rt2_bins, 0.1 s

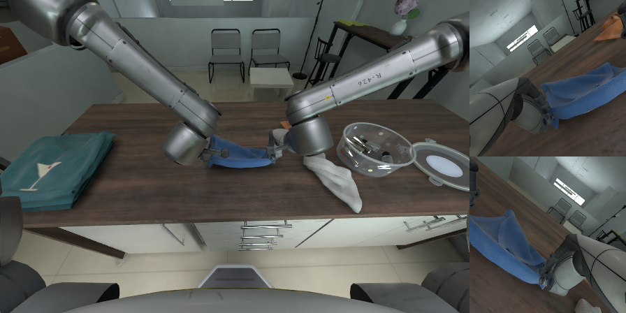R 520 -137 944, 7 4 -100, 99 11 8, 0, tips 16 36 134, 24 50 134, 8 51 135, -11 51 131. L 502 93 943, 8 -3 -100, -100 -5 -8, 0, tips 19 -49 130, 19 -66 135, 6 -61 134, -11 -59 131. Base. Head 0 49. Camera 133 -1 1378, 66 0 -75, 0 -100 0

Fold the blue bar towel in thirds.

0 131 128 137 128 128 128 255 128 128 128 128 128 128 128 128 128 128 128 128 131 128 138 128 127 128 255 128 128 128 128 128 128 128 128 128 128 128 128 128 128 128 128 128
